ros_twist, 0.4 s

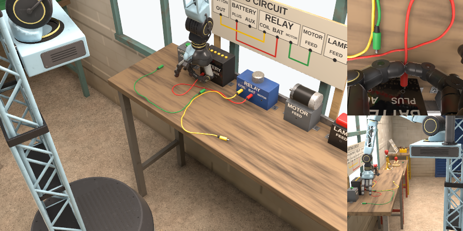R 633 -29 32, 0 10 -100, -35 93 9, 0, tips 0 -12 158, 30 95 176, 0 9 161, -30 95 176. Base. Camera -112 -1284 1114, 33 68 -66, 87 -49 -7

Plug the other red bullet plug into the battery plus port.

twist: {linear: {x: 0.019, y: 0.003, z: -0.001}, angular: {x: 0.00, y: 0.00, z: 0.00}}
gripper: {position: 0.000}
thumb: {thumb_x: 0.000, thumb_y: 0.000, thumb_z: 0.000}
index: {index_x: 0.000, index_y: 0.000, index_z: 0.000}
middle: {middle_x: 0.000, middle_y: 0.000, middle_z: 0.000}
ring: {ring_x: 0.000, ring_y: 0.000, ring_z: 0.000}
cmd_vel: {linear: {x: 0.000, y: 0.000}, angular: {z: 0.000}}
